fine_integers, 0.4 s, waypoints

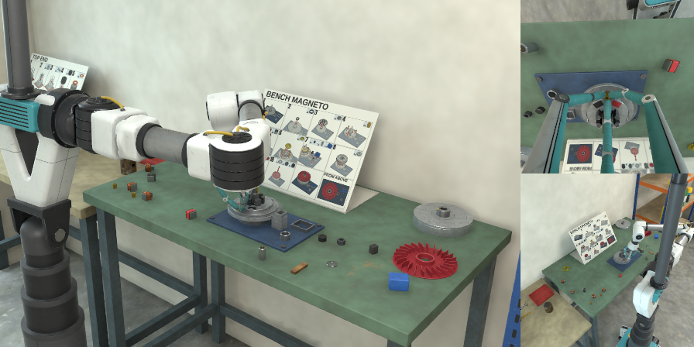R 357 -373 68, 23 -3 -97, 62 77 12, 7, tips 0 -10 199, 8 5 199, -8 5 199. Base. Camera -922 -1222 791, 79 49 -38, 53 -85 1
35691,-37276,6791,9857,27462,763,687,0,-1024,19897,826,479,19882,-815,530,19919,0,0,0

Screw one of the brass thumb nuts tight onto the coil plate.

35701,-37354,6965,7149,28283,329,736,0,-1116,19890,949,506,19886,-934,541,19928,-2,0,1
